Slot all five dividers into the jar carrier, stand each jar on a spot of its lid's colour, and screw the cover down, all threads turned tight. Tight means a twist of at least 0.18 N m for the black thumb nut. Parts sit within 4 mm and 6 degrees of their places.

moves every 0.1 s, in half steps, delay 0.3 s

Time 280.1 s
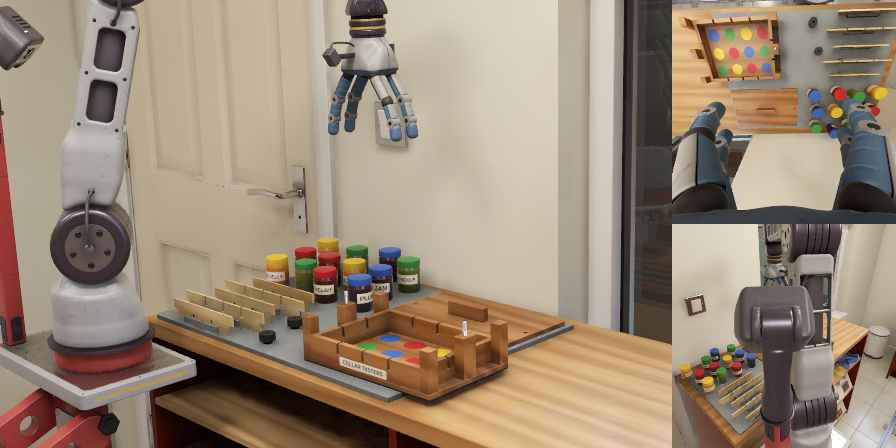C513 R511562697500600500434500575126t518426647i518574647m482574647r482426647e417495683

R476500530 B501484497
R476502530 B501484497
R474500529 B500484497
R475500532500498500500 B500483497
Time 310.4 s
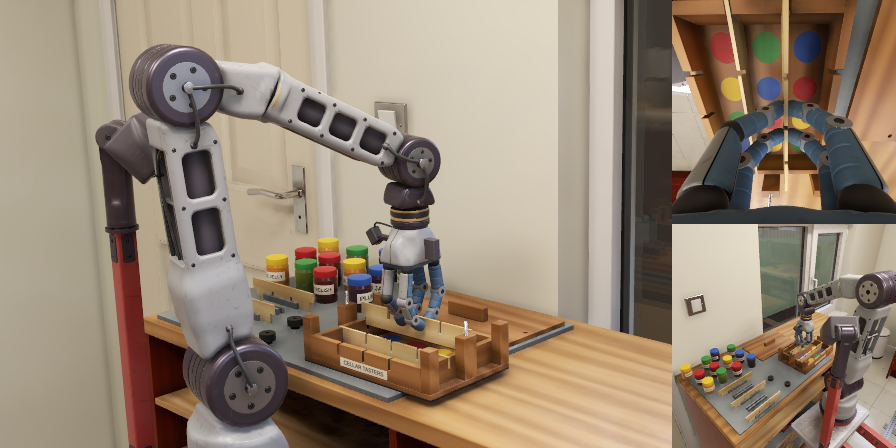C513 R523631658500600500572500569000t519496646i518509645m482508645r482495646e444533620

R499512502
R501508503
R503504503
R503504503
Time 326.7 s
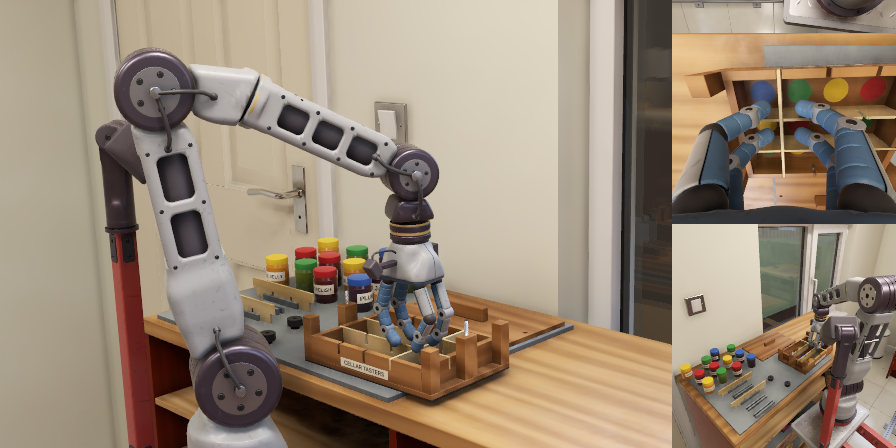C513 R522631640500600500433500574027t519478646i518521646m482521647r482479646e436534622

R438480575501534503500
R437496576501536503500
R437506576501538503500
R436508576502538501500
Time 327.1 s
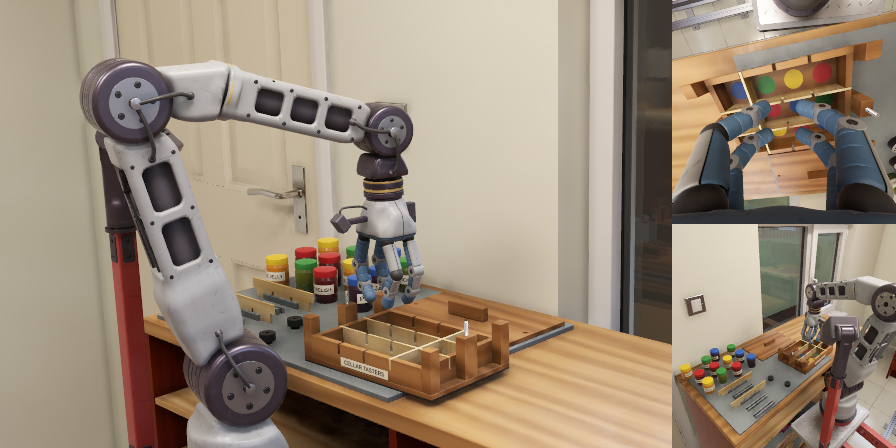C513 R512618652501600499449501586027t519478647i518521646m482521646r482479647e428537614

R437510576502536501500
R437510576501536503500
R437510578503538503500
R437510578504538501500
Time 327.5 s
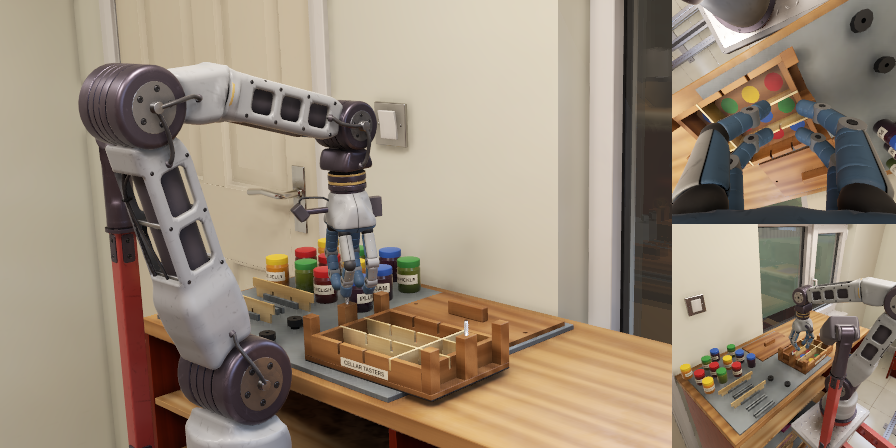C513 R500618667501600499471501596027t519478647i518521646m482521646r482479647e432538603

R437512576502536501500
R437512576501536503500
R437510578501538503500
R437510578501538503500
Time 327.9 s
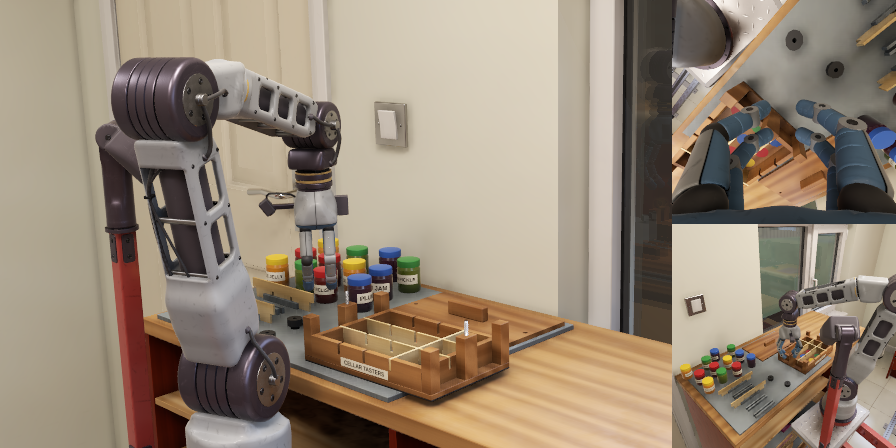C513 R487620683501600500498500600027t519478647i518521646m482521646r482479647e443536602

R437510578502536501500
R437512578502536501500
R437512578501538503500
R439510579501538503500
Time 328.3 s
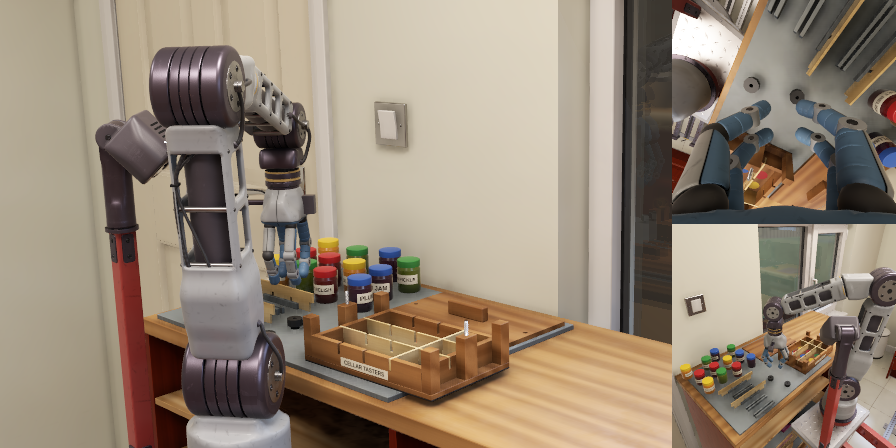C513 R472622701500600499528501596027t519478647i518521646m482521646r482479647e452534611

R437512578502536501500
R437514576502536501500
R442518569501534503500
R451524562501530503500
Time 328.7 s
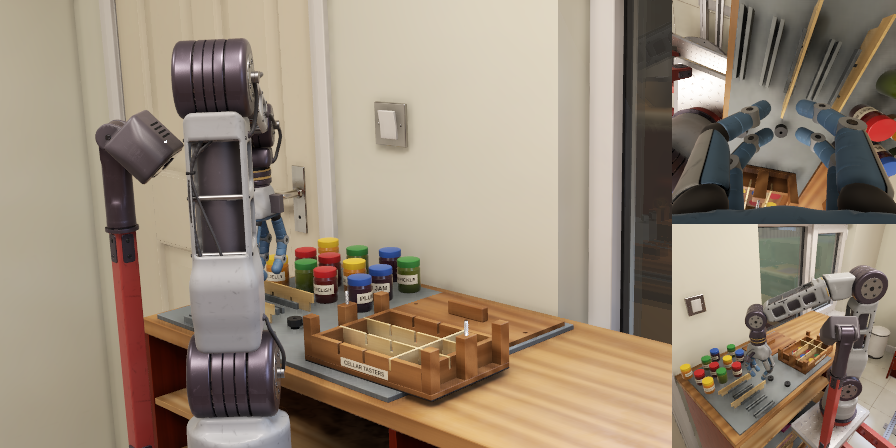C513 R459624718500600499553500585027t519478647i518521646m482521646r482479647e456532626

R461530548502522501500
R472534533502516501500
R486528518
R495520509
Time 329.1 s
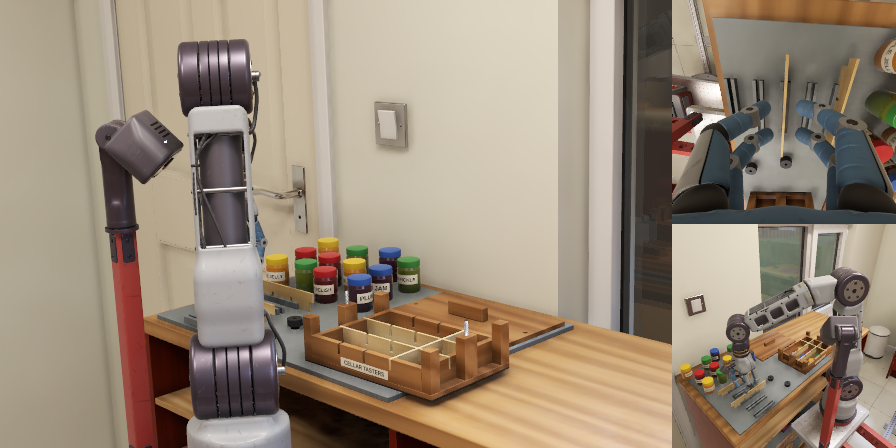C513 R448628731500600499570500572027t519478647i518521646m482521646r482479647e455534642

R499510502500502500500
hold
hold
hold
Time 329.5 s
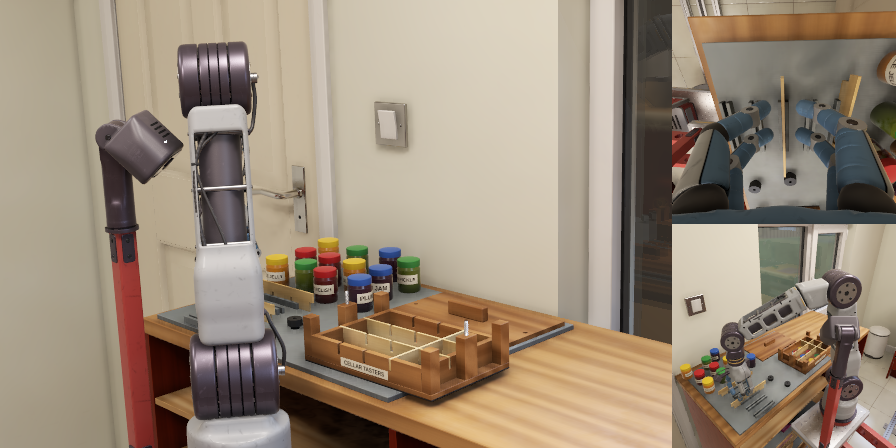C513 R444634736500600500575500566027t519478647i518521646m482521646r482479647e454535648

hold
R504504493t500504500i500497500m500497500r500504500
R509508486t500505500i500496500m500496500r500505500
R508514488t500505500m500496500r500506500
R506518496t500505500i500496500m500496500r500506500
R503524499t500505500i500496500m500496500r500506500
